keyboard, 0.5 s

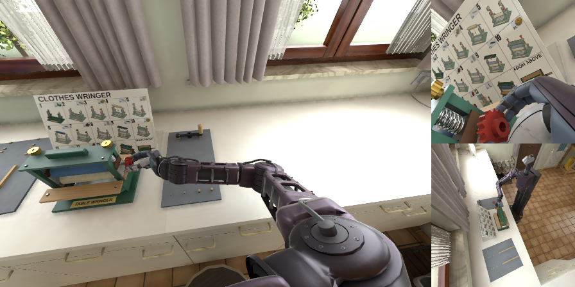R -294 436 326, -97 16 -18, -14 26 96, 33, tips 12 17 104, 20 63 105, 5 62 105, -9 36 47, -18 35 43. Base. Head -28 46. Camera 564, 0 72 69, 100 0 0

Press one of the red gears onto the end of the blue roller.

> a12 s1 x14
